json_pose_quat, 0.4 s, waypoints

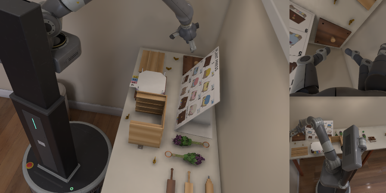R 613 -510 186, 42 -17 -89, 71 68 20, 46, tips 0 -36 176, 30 124 157, 0 33 178, -30 125 157. Base. Camera -655 -749 1006, 65 25 -71, 43 -90 9
{"arm": {"position": [0.613, -0.510, 0.186], "rotation": [0.231, 0.400, 0.887, 0.009], "gripper": 0.046, "thumb": [0.000, -0.036, 0.176], "index": [0.030, 0.124, 0.157], "middle": [0.000, 0.033, 0.178], "ring": [-0.030, 0.125, 0.157]}, "base": [0.000, 0.000, 0.000]}

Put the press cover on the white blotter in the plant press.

{"arm": {"position": [0.666, -0.565, 0.140], "rotation": [0.169, 0.232, 0.957, -0.042], "thumb": [0.000, -0.035, 0.176]}}
